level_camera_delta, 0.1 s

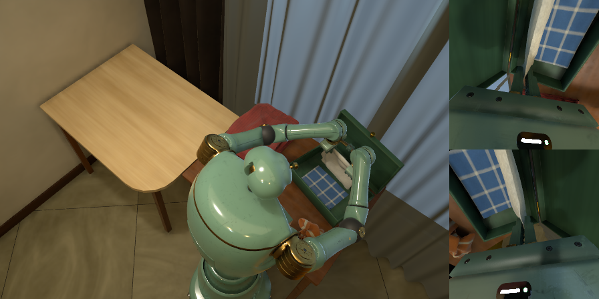R 605 1398 765, 22 96 16, 80 -27 53, 4. L 517 1398 895, 23 96 15, -80 27 -53, 7. Base. Camera 1615, 1 84 54, 100 -2 0

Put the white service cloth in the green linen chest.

R521515513501500498496 L521518513501500498498 B500500500
